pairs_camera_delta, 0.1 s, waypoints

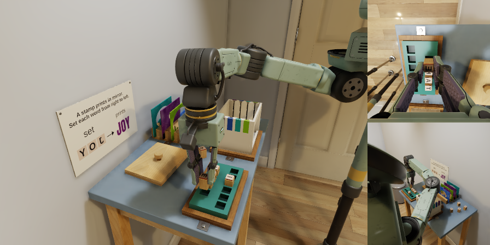R 47 120 531, 8 90 42, -91 -11 41, 19. Base. Camera 420, -3 -90 -44

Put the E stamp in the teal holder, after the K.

position x=+0 y=+9 z=+4 rotation rx=-0.2 ry=+0.0 rz=+0.2 grip=-4 | base forward=+0 left=+0 turn_left=+0.0
